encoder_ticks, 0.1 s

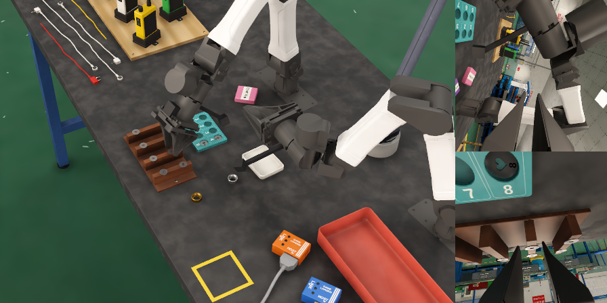R joints 10 6 124 9 95 6, 455 -242 891, 65 2 -76, -4 100 0, 31. L joints 47 17 133 -64 41 -80, 318 -128 1028, -11 -99 4, 13 3 99, 16. Camera 1095 893 2207, -40 -57 -71, -82 57 1
2160,2119,3460,2153,3130,2115,31,2588,2247,3566,1315,2518,1136,16

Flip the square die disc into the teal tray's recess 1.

2160,2119,3460,2153,3131,2117,17,2588,2247,3566,1315,2518,1131,16
